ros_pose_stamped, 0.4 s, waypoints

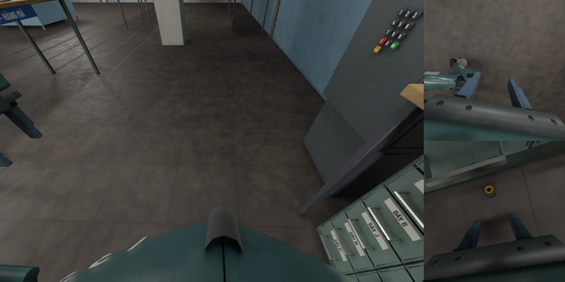R 98 -427 31, -1 -38 -93, -100 1 0, 60. L 299 381 718, 0 1 -100, 100 2 0, 60. Base. Head 3 46. Camera 110 4 944, 70 4 -72, 5 -100 0
right_pose: {position: {x: 0.0984, y: -0.4273, z: 0.0307}, orientation: {x: 0.692, y: -0.696, z: 0.135, w: 0.138}}
right_gripper: {position: 0.0602}
left_pose: {position: {x: 0.2990, y: 0.3811, z: 0.7180}, orientation: {x: -0.700, y: -0.714, z: -0.003, w: 0.006}}
left_gripper: {position: 0.0603}
base: {forward: 0.0000, left: 0.0000, turn_left: 0.000}
head: {pan: 0.051, tilt: 0.798}

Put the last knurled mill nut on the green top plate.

right_pose: {position: {x: 0.0985, y: -0.4271, z: 0.0305}, orientation: {x: 0.692, y: -0.696, z: 0.135, w: 0.138}}
left_pose: {position: {x: 0.2992, y: 0.3811, z: 0.7177}, orientation: {x: -0.700, y: -0.714, z: -0.003, w: 0.006}}
base: {forward: 0.0001, left: -0.0265, turn_left: 0.010}
